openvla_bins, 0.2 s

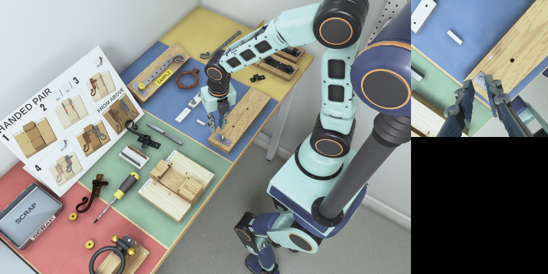R 40 -41 1177, 0 55 83, 93 -31 20, 21. Base. Camera 1045, -1 -55 -83

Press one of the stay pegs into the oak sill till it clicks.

118 109 132 128 119 113 40 128 128 128
